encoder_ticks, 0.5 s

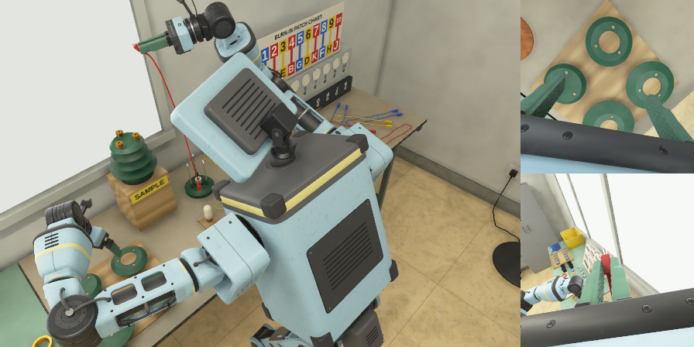R joints 130 -3 -31 76 68 -73 14, 488 118 720, 43 88 -18, 90 -44 0, 11. L joints 134 83 -106 109 101 -82 -33, 440 434 207, 12 -20 -97, -85 -53 1, 110. Torso joints 425. Base. Camera -432 550 1163, 55 -49 -68, -68 -73 -3
3528,2013,1700,2910,2823,1212,2208,11,3575,2996,844,3283,3199,1120,1672,110,425,0,0,2048

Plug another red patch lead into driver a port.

3524,2015,1708,2940,2827,1209,2225,0,3576,2996,844,3283,3199,1120,1672,110,425,0,0,2048
